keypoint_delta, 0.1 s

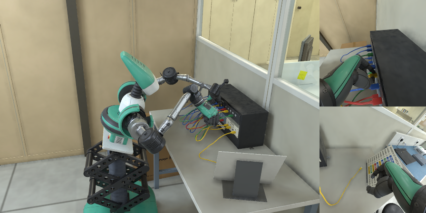R 272 726 1393, 11 98 17, 85 0 -53, 15, tips 15 26 125, 15 68 126, 6 44 74, -10 40 66, -21 39 60. L 414 820 1871, 53 83 18, 39 -5 -92, 0, tips 6 -39 122, 15 -60 126, 7 -45 63, -10 -43 56, -22 -42 51. Base. Camera 1776, 0 41 91, 100 0 0

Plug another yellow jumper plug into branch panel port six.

R504502500503499498496500503t500500500i500500500m500500500r500500500l500500500 L504506500501499499501499499t506486495i503519493m500500500r500501500l501500501 B500500500
